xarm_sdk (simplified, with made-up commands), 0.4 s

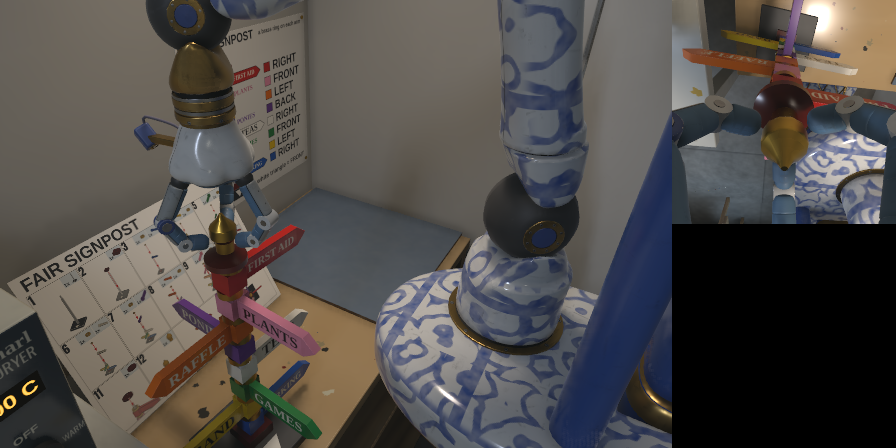R 350 244 388, -1 0 -100, -40 -92 0, 36, tips 0 -26 131, 24 13 132, -22 13 132. Base. Camera -6 576 715, 44 -72 -54, -85 -53 1
arm.set_servo_cartesian([350.5, 244.4, 387.7, 180.0, 0.7, -23.5])
arm.set_gripper_position(218)
arm.move_thumb(0.0, -26.5, 131.4)
arm.move_index(23.7, 13.2, 132.4)
arm.move_middle(-21.8, 12.6, 131.5)
base.move(0.0, 0.0, 0.0)

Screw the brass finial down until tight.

arm.set_servo_cartesian([350.8, 245.9, 388.9, 179.9, 0.7, 4.0])
arm.set_gripper_position(228)
arm.move_thumb(0.0, -27.3, 132.4)
arm.move_index(23.3, 12.8, 132.3)
arm.move_middle(-23.4, 13.5, 132.5)
